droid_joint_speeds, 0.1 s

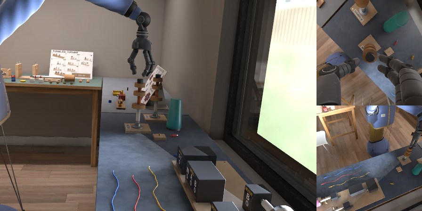R joints 140 6 -141 79 -59 57 -161, 868 -59 316, 0 0 -100, 73 -68 0, 49, tips 0 -37 177, 15 35 178, -15 35 178. Torso joints 507. Base. Camera 682 -1749 529, 17 96 -22, 99 -16 7

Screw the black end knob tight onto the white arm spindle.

[-0.06, 0.04, 0.05, 0.07, 0.04, -0.11, 0.07, 0.71, 0.000, 0.037, 0.003, 0.000, -0.040, 0.003, 0.000, -0.044, -0.001, -0.001, 0.000, 0.000, 0.00]
